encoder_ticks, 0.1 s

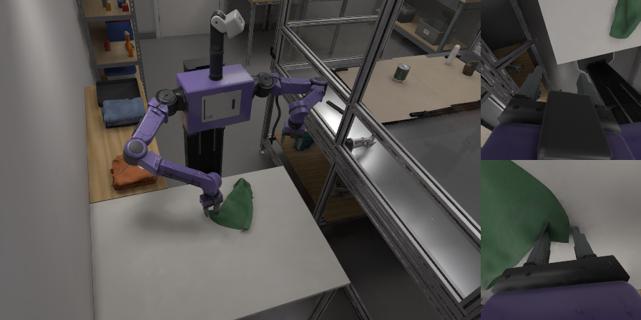R joints 76 47 78 106 51 83 34, 448 -163 13, 0 3 -100, 8 -100 -3, 45. L joints 67 79 123 135 -42 -125 70, 360 271 230, 0 0 -100, -50 -87 0, 71. Torso joints 757. Base. Camera 1357 -528 1329, -63 34 -70, 41 91 7
2914,2582,2935,3258,2630,2995,2435,45,2813,2942,3446,3586,1575,623,2841,71,757,0,0,2048

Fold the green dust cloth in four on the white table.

2911,2572,2936,3252,2632,2992,2440,30,2812,2943,3446,3584,1575,624,2837,71,756,0,0,2048
